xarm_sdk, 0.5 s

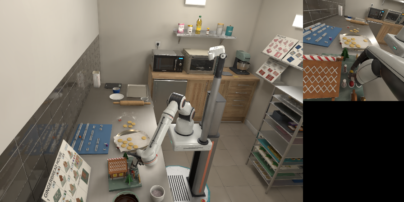R 513 346 38, 39 -9 -91, -23 -97 0, 3, tips 22 49 177, 22 83 179, 9 62 96, -14 59 85, -30 57 77. Base. Camera 558 1387 1100, -12 -88 -46, -99 11 6
arm.set_servo_cartesian([512.8, 345.7, 37.7, 179.8, -23.9, -12.9])
arm.set_gripper_position(16)
arm.move_thumb(22.3, 48.9, 177.0)
arm.move_index(22.4, 83.3, 178.8)
arm.move_middle(9.4, 62.1, 95.9)
arm.move_ring(-13.9, 58.8, 84.9)
arm.move_little(-30.4, 57.0, 77.4)
base.move(0.0, 0.0, 0.0)

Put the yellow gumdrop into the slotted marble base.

arm.set_servo_cartesian([513.0, 345.6, 36.8, 179.7, -23.9, -12.9])
arm.set_gripper_position(72)
arm.move_thumb(22.4, 42.2, 176.7)
arm.move_index(21.4, 87.6, 177.8)
arm.move_middle(9.3, 62.3, 95.4)
arm.move_ring(-14.0, 58.8, 85.0)
arm.move_little(-29.8, 57.1, 77.4)
base.move(0.0, 0.2, 0.0)
